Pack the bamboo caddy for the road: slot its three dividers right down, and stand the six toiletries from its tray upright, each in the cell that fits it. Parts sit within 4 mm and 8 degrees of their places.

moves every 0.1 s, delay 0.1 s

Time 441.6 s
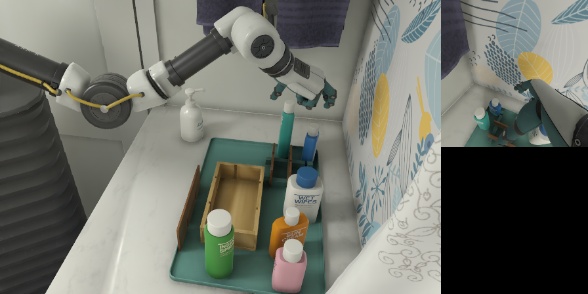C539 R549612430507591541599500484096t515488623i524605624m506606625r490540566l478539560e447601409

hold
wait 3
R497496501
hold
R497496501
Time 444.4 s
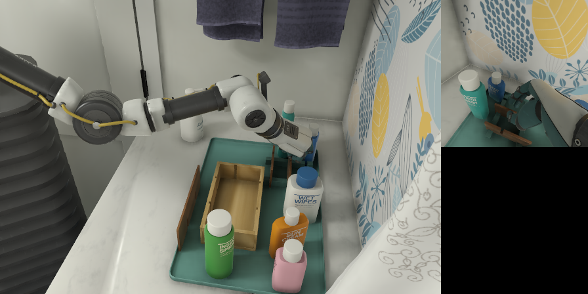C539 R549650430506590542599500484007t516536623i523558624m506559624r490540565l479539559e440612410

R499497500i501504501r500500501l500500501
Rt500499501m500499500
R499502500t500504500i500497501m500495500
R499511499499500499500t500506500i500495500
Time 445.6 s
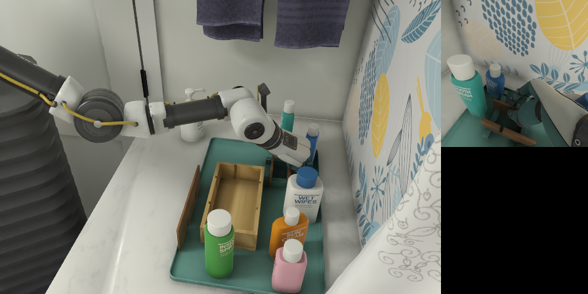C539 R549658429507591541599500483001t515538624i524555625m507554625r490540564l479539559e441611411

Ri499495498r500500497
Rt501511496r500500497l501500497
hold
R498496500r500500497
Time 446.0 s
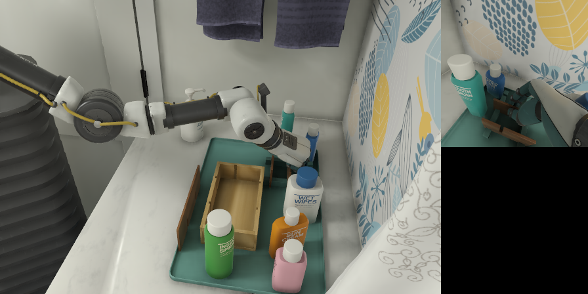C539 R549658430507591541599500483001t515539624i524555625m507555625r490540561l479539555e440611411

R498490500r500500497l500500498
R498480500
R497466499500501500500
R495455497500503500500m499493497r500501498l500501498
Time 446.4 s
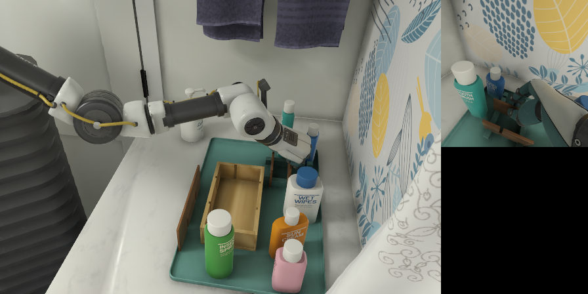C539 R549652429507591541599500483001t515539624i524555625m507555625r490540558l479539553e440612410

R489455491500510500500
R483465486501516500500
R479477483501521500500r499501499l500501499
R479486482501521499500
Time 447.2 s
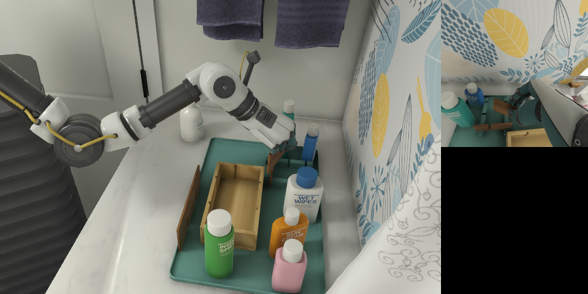C539 R537636417527590535580500440000t515539624i524555625m507554625r490543556l478542551e430622402

R480499483500521499500
R480498483500521500500
R480498483500521500500
R480498483500521500500
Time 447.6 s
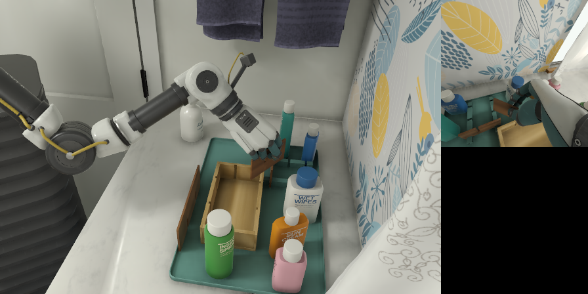C539 R530636410536589527559500419000t515539624i524555625m507554625r490543556l478542551e425626402

R480499483500521499500
R480498483500521499500
R480499483500521499500
R481499483500521499500
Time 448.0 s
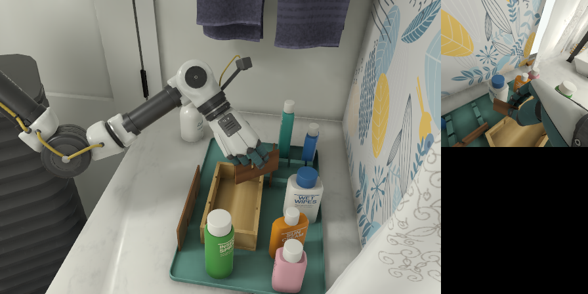C539 R523636402543589516534500406000t515539624i524555625m507554625r490543556l478542551e422628402

R481499483500521499500
R481500483500522500500
R480501484500522500500
R481503484500521499500
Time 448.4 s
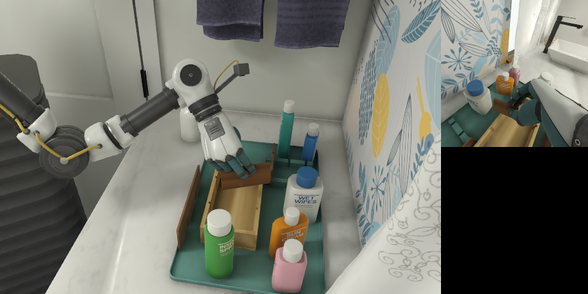C539 R517637395547588503506500400000t515539624i524555625m507554625r490543556l478542551e421629403

R483506486500518499500
R486508488500515500500
R491508492500510500500
R495506496500505500500
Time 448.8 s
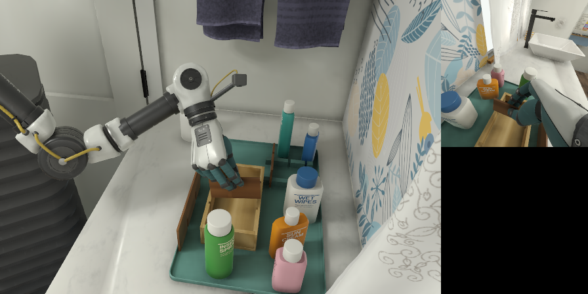C539 R511640390547588493485500401000t515539624i524555625m507554625r490543556l478542551e420630402

hold
R498500501
hold
hold
hold
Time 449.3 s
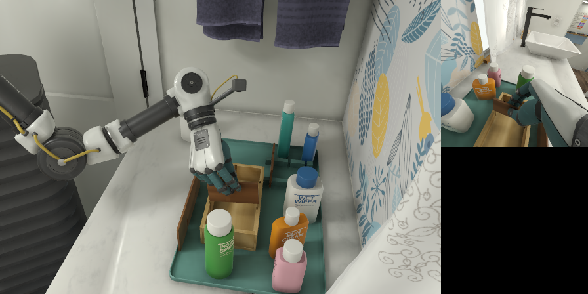C539 R511641389547588492484500401000t515539624i524555625m507554625r490543556l478542551e420630402

R500499501499500501500t502511496
R500500501498500502500
R500501501498500502500
R500501501498500502500
R499503501498500501500
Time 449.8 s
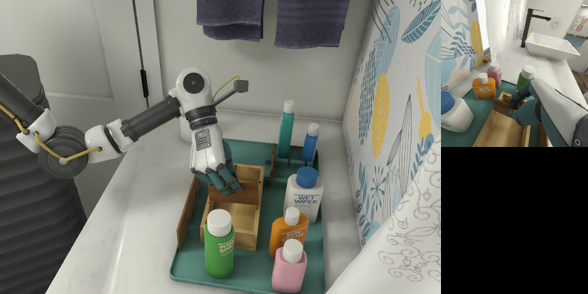C539 R511642389545589491484498401001t516539624i524555625m507554625r490543556l478542551e420630403

R499504501
R497504500
R498502500500500501500
R499502500501500503500
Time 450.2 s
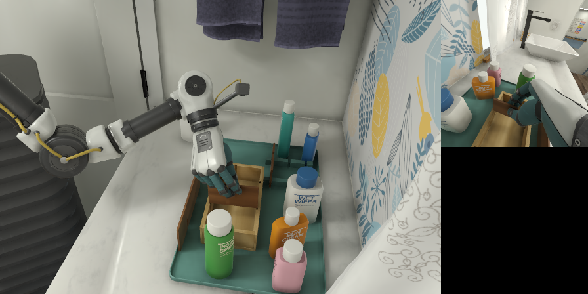C539 R511644389544589489484496401001t516539624i524555625m507554625r490543556l478542551e420630404

R502502501501500505500
R502502501501500504500
hold
hold
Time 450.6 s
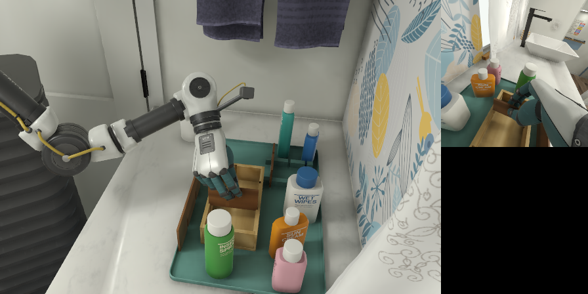C539 R512646389539591490484496401001t516539624i524555625m507554625r490543556l478542551e422629405

R498497500
hold
hold
hold
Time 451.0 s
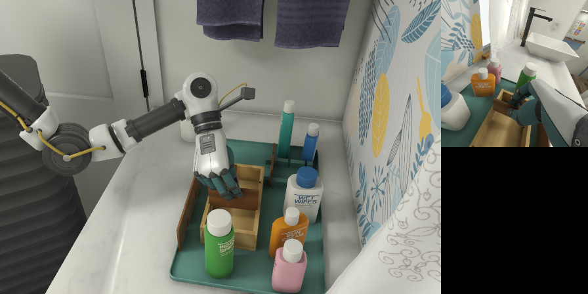C539 R512646389540591490484497401001t516539624i524555625m507554625r490543556l478542551e422629404

hold
hold
R500498500
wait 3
R498503501
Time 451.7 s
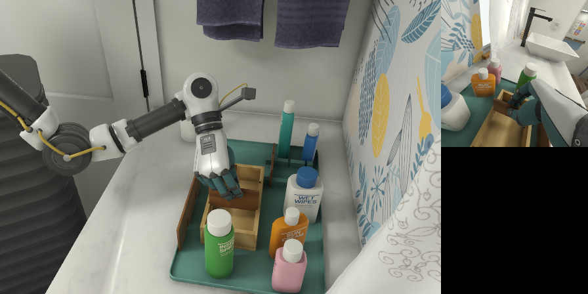C539 R512646389540591490484497401001t516539624i524555625m507554625r490543556l478542551e422629404

R498508501
R498516501
R499520500499499501500
R499519500i499496499
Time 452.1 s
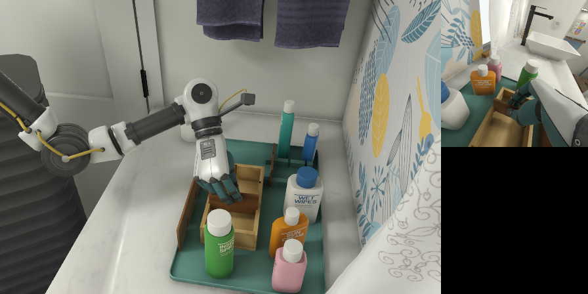C539 R512651389539591490485496401001t516539624i524555625m507554625r490543556l478542551e421630405

R499513501
R499507501
R498504501
hold
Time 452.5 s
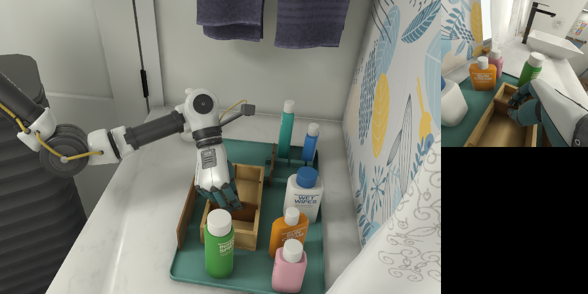C539 R512656389539592490485495401001t516539624i524555626m507554625r490543556l478542551e420630405

hold
hold
Rt500505498i500498499m499496498
Rt499500500i500499500m500499500
R499498500t500498500i500502500m500502500
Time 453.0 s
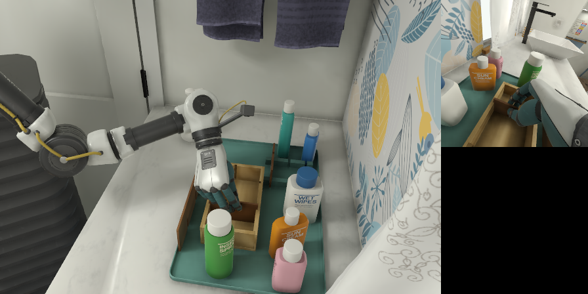C539 R512656389539592490485496401002t516538624i524555626m507554626r490543556l478542551e419630405

Rt500496500i500505500m500505500
Rt500493500i500508500m500509500r500499502l500499501
Ri500506500m500507500r500497503l501497503
Rt499497500r500498506l500499504
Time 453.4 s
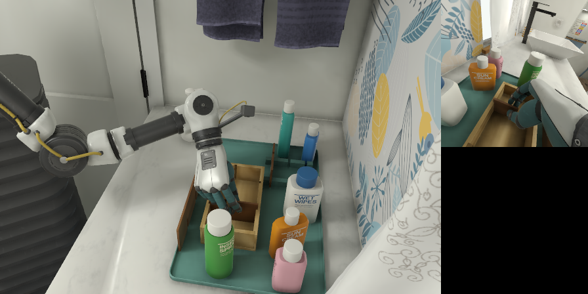C539 R512656389539592490485496401013t516533624i524561626m507561626r490542557l478541551e420630405

Rm500501500r500499504l500499503
Rr500500503l500500502
R499497501m499499500r500500502l500500503
R499494501r500500502
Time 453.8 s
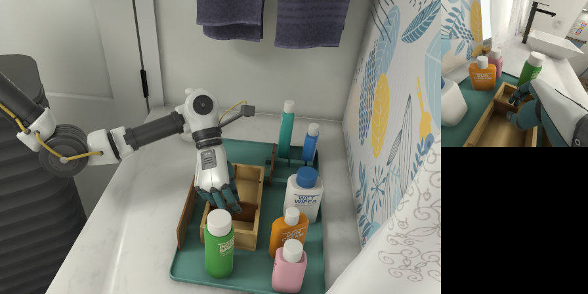C539 R512656389539592490485496401016t515531624i524563626m507563626r490541562l478540556e420630405

R499489501r500500502l500500503
R500483502500498501500r500500502l501500502
R502476505500494502500r500500502
R505477510501489503500r500500502l501500501
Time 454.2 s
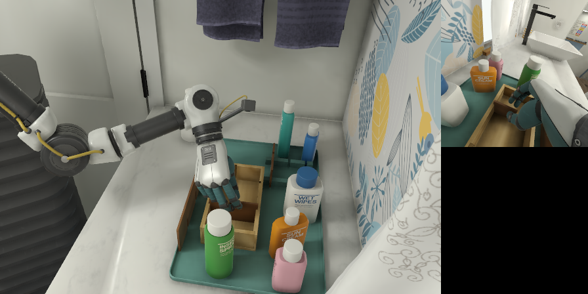C539 R513650390538592491488495401016t515531624i524563626m506562626r490541564l478540559e421629405

R508484514501484504500
R510492516501481504500
R511496517500480505500
R511498518500480505500
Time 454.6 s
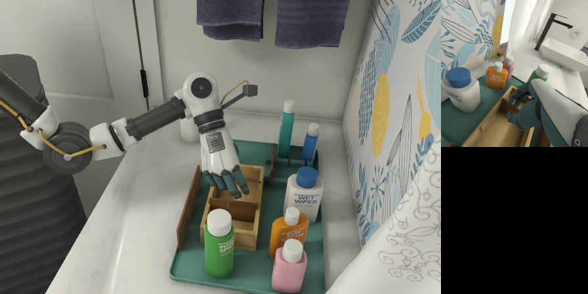C539 R516647396533594501512496401016t515531624i524563626m506562626r490540566l479540559e422629406

R511499518499480505500
R511498518499480504500
R511497518499481505500
R511497518499481505500
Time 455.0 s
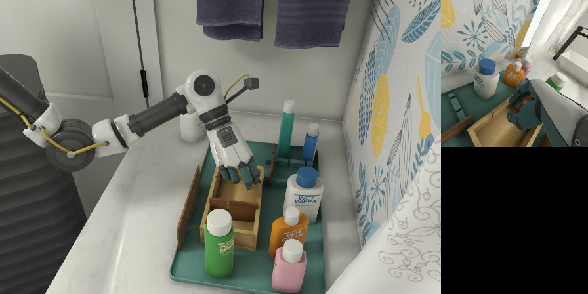C539 R520647402527596507535497406016t515531624i524563626m506562626r490540566l479540559e423628407

R511498518499480505500
R511498518498480504500
R511498518498480504500
R510498519497480504500
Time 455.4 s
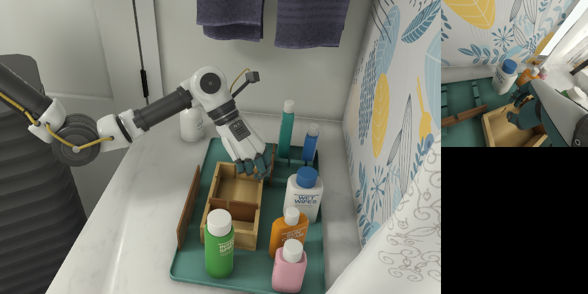C539 R525647410517598511561498421016t515531624i524563626m506562626r490540566l479540559e426626410

R510498519497480504500
R511498519497481503500
R511498518497481503500
R511498519496480503500
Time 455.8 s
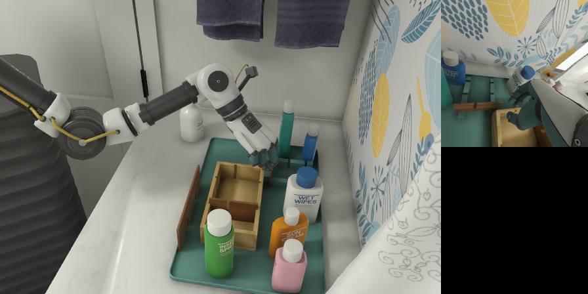C539 R529647416510599510577499437016t515531624i524563626m506562626r490540566l479540559e428624412

R510497519496480503500
R511497519496480503500
R510498519496481502500
R510500519496481502500
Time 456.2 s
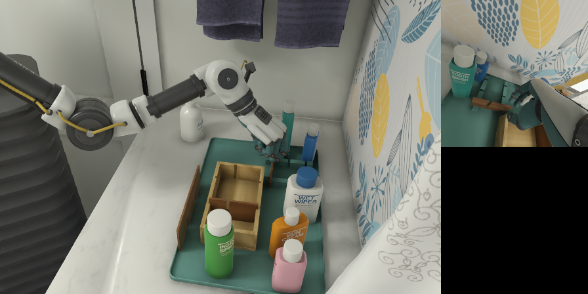C539 R534647424502600505593500463016t515531624i524563626m506562626r490540566l479540559e433619417

R509501518496482502500
R508503514496485501500
R504506510497490500500
R501505506499495500500
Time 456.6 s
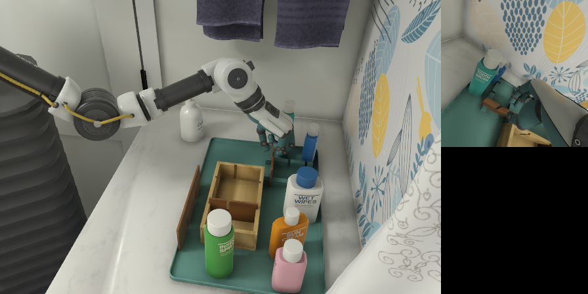C539 R537649429500600500598500482016t515531624i524563626m506562626r490540566l479540559e436616420

R499502503500498500500
hold
hold
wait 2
R498506500t500504500i500494500m500495500
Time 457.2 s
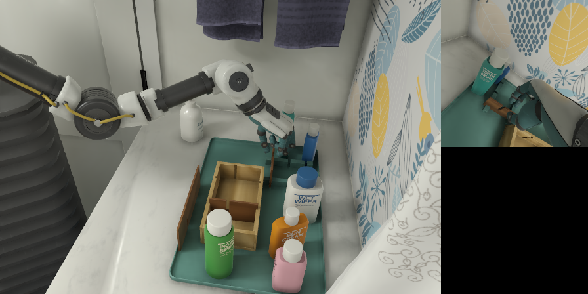C539 R538650430500600500599500484016t515531624i524563626m506562626r490540566l479540559e436616420

R498514499499500499500
R498518499i499494500m500494500
R499514500t500504500i499493499m500494499
R499509501t500504500i500494499m500494499
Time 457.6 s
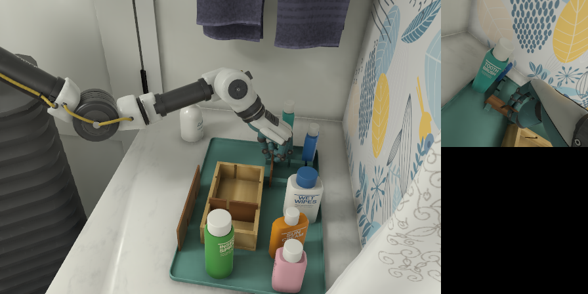C539 R538656430500600500599500484005t515536624i524556626m506556626r490540566l479540559e434618420

Rt500504500i500495500m500495500
Rt500503499i500499500m500500499
Rt501507497i499498498m500499498r500500499l500500499
Rt502511495i498496497m500496497r500500497l500500497
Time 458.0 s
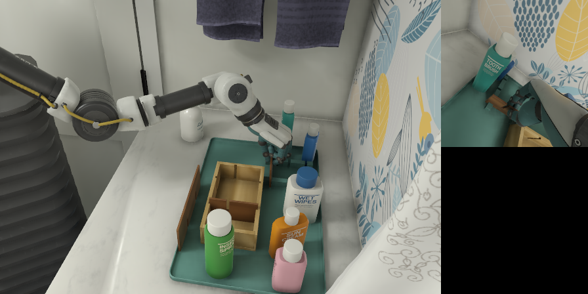C539 R538657430500600500599500484002t515537624i524554626m506554625r490540566l479540559e434618421

Rt502511496
Ri499494498r500500497
Rt501509497r500500497l501501498
Rl501501498
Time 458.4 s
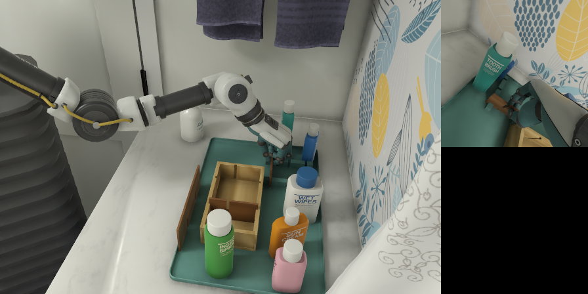C539 R538657430500600500599500484001t515538623i524554625m506554625r490540562l479540556e434618421

Rr500500497l501501498
R498497500i498495498r500500497l500500498
R498491500
R498483500r500501497l500500498
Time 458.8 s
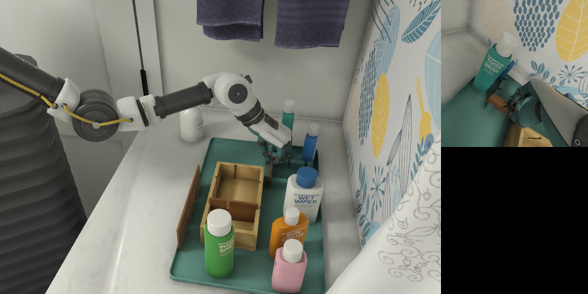C539 R538657430500600500599500484001t515538623i524554625m506554625r490540559l479540553e434618420

R499469500500499500500
R498459499500496500500
R495459496501490500500r499501499l500501499
R491470493501484500500
